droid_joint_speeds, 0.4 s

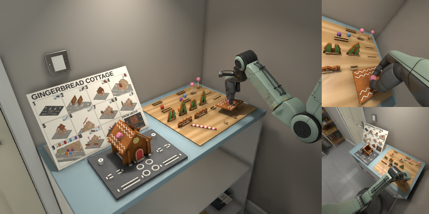R joints -4 3 115 -16 -88 24, 565 -9 70, -6 0 -100, 91 -42 -6, 6, tips 20 39 148, 22 73 150, 8 54 76, -13 51 68. Torso joints 728. Camera -253 689 631, 80 -32 -50, -39 -92 -4

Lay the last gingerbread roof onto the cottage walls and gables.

[-0.18, -0.17, 0.24, 0.47, 0.19, -0.14, 1.00, 0.000, 0.000, 0.000, 0.000, 0.000, 0.000, 0.000, 0.000, 0.000, 0.000, 0.000, 0.000, 0.000]
